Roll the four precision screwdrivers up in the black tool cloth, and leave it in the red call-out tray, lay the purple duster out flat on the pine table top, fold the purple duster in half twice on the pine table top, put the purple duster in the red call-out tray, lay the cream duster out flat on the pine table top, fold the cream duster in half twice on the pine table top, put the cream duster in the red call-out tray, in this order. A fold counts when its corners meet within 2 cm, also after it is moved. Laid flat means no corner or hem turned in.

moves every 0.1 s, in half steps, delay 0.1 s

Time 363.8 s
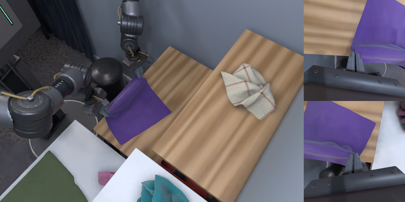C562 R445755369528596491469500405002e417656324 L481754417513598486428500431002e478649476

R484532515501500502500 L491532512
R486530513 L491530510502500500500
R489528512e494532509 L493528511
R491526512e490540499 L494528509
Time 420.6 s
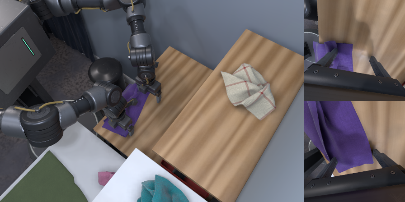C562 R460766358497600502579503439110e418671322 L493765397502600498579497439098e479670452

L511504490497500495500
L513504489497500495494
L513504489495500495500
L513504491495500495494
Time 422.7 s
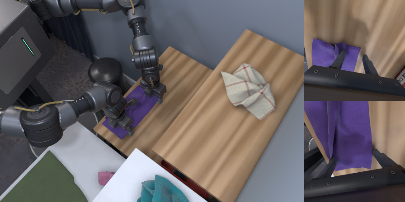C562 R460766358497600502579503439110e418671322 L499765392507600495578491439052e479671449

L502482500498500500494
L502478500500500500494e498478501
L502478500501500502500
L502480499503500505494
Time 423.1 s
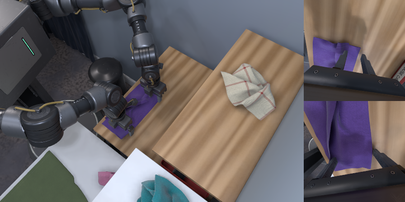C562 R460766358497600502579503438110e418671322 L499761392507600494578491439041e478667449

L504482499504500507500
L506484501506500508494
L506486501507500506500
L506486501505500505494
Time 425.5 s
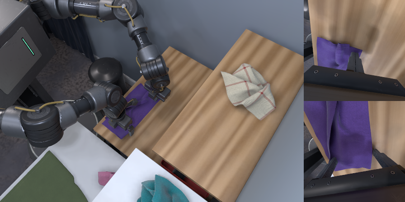C562 R460766358497600502579503439110e418671322 L499765392491599507578512439000e476672435

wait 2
L497504503500500502508
L493506504500500502514
L492506506500500500500
L492506506499500498507
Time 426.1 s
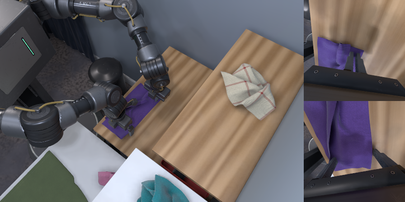C562 R460766358497600502579503439110e418671322 L498765393491599507578512439014e476672436

L492506506497500497500
L492506506497500497507
L492506506497500497500
L494508507497500497507
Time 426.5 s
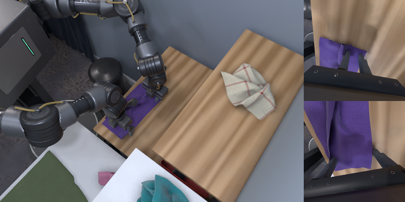C562 R460766358497600502579503439109e418671322 L497765394494600505579508439028e478671441

L492506506
L492506506500500500506
L492506508500500500500
L492506506498500500507
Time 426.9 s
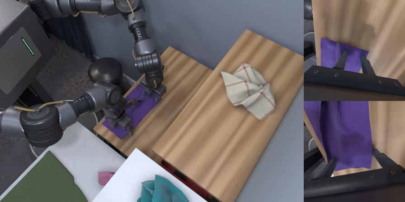C562 R460766358497600502579503439109e418671322 L496765395496600503579505439041e478671444

L492506508
L494506507500500500507
L492506508
L494506507
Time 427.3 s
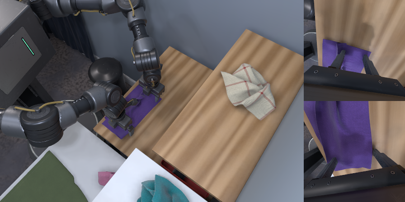C562 R460766358497600502579503439109e418671322 L494765396497600502579504438055e478671447

L495506505
L497506503
hold
hold
L494508507501500502507
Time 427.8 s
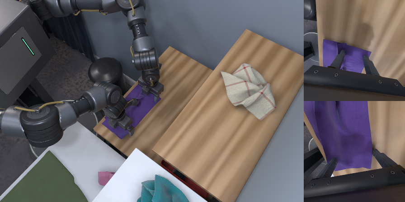C562 R460766358497600502579503439109e418671322 L494765396497600502579503438055e478671447

L491508510501500502514
L491508510
L494508509500500500511
L494508507
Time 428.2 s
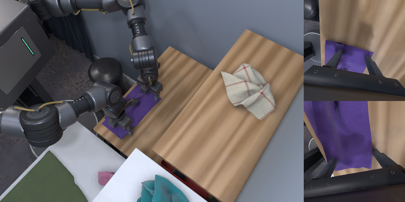C562 R460766358497600502579503439110e418671322 L492765397498600502579503438075e479671449

L494508507501500502507
L492508508501500502500
L492508508501500502506
L490508508501500502500
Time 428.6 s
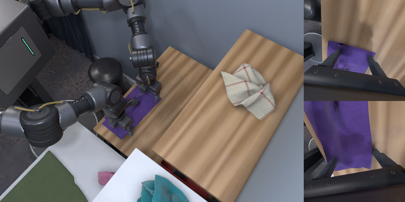C562 R460766358497600502579503439110e418671322 L491765399499600501579502438089e479671451

L492508506501500502507
L492508508
L492508508501500502507
L492508508
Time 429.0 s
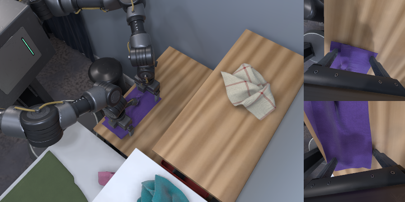C562 R460766358497600502579503439109e418671322 L490766399499600501579502438102e479671452

L492508508501500504507
L492506508
L492508508
hold
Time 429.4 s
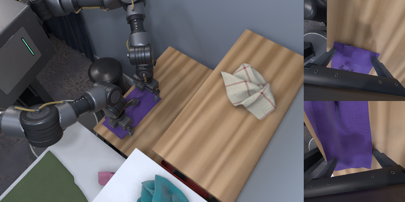C562 R460766358497600502579503439109e418671322 L488766401499600500579501438110e479671454

hold
L497508503503500503500
hold
hold
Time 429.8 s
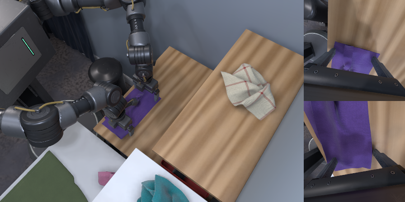C562 R460766358497600502579503439110e418671322 L488766401499600501579501438110e479671454

R500484500499500498500 L497492503e499486498
R500468500 L497478503
R500460500497500497500 L500466502501500502500
R500466500499502498494 L498466500500500500494
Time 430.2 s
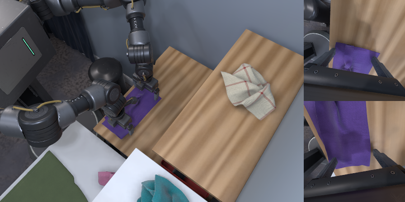C562 R460761358499600501579501438110e417667321 L488762401498600501579502438110e479667455

R502476500503514497500 L499474498
R505488497510528501494 L499486498
R505498495514536501500 L499494498500500500494
R505502495514536501494 L497496497
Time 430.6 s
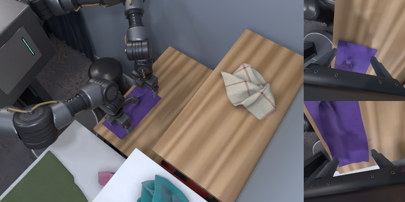C562 R461758358500600506568505427099e416667317 L488758401499600501579502438100e478665455

R505500497514536501500 L497498497500500500494
R506500500514536501494 L497496497
R507500498514536501500 L497498497500500500494
R507502498514536501494 L497498497
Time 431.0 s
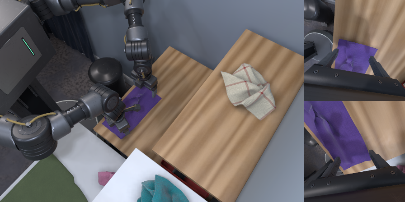C562 R462758357502599515547513413087e414671311 L487758400499600501579502438088e478665455

R507502498514536501500 L497498497500500500494
R507502498514536501494
R505502497514536501500 L497496497500500500494
R505500497512534501494 L495498497
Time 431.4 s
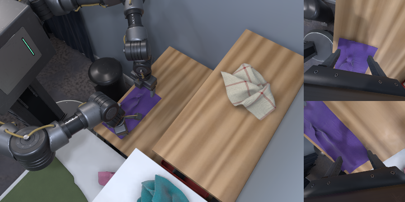C562 R463758357506597524523522405075e412675304 L487757400499600501579502438076e478665454

R507500498512534501500 L490498491500500500494
R507500498514536501494 L486498488
R507502498514536501500 L485498486500500500494
R505502497514536501494 L485498484
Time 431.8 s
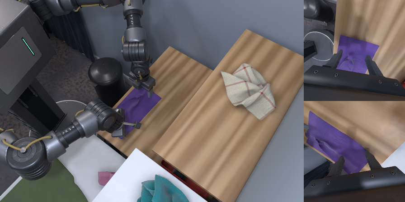C562 R465758356511595530502530405063e410679300 L485757398499600501579502438064e478665453

R507502498514536501500 L484500483500500500494
R505502497514536501494 L483500485
R507500498514536501500 L483498485500500500494
R507500498514536501494 L483498485
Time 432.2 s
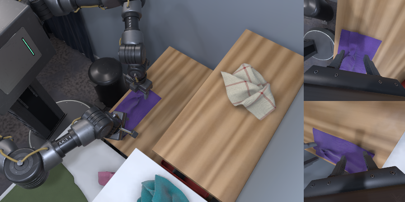C562 R466759356519591536475540412051e406686293 L481757394499600501579502438052e478665450

R507502498514536501500 L484498483500500500494
R505502497514534501494 L485500486
R505502497514534501500 L490500491500500500494
R505500497512534501494
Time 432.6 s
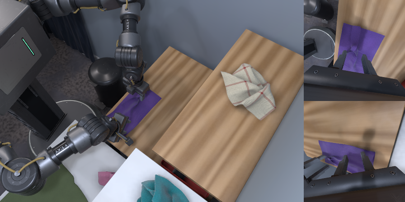C562 R467759355527588539454548425039e402691289 L478757392499600501579502438040e478665447

R504500499508522500500 L500500500500500500494
R502500500504508501494
L500500500500500500494
R500500500500500500494
